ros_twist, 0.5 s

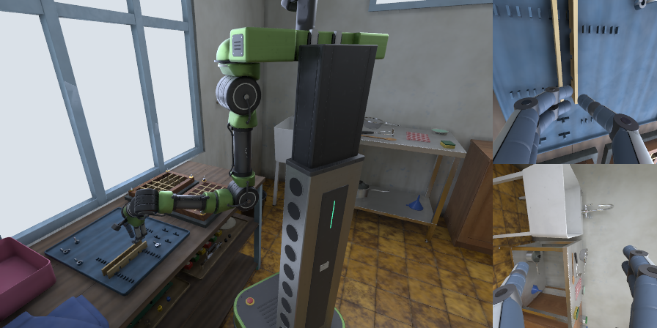R 432 -609 306, 65 -71 -28, 19 -21 96, 126, tips 0 -75 146, 12 74 147, -12 74 147. L 230 605 81, 24 11 -97, 85 45 26, 7, tips 0 12 145, 12 -11 147, -12 -12 147. Base. Camera -654 619 721, 79 -46 -40, -51 -86 -1

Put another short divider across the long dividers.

right_twist: {linear: {x: 0.000, y: 0.000, z: 0.000}, angular: {x: 0.00, y: 0.00, z: 0.00}}
right_gripper: {position: 0.126}
right_thumb: {thumb_x: 0.000, thumb_y: 0.000, thumb_z: 0.000}
right_index: {index_x: 0.000, index_y: 0.000, index_z: 0.000}
right_middle: {middle_x: 0.000, middle_y: 0.000, middle_z: 0.000}
left_twist: {linear: {x: -0.024, y: 0.011, z: -0.015}, angular: {x: 0.01, y: 0.00, z: 0.09}}
left_gripper: {position: 0.007}
left_thumb: {thumb_x: 0.000, thumb_y: 0.000, thumb_z: 0.000}
left_index: {index_x: 0.000, index_y: 0.000, index_z: 0.000}
left_middle: {middle_x: 0.000, middle_y: 0.000, middle_z: 0.000}
cmd_vel: {linear: {x: 0.000, y: 0.000}, angular: {z: 0.000}}
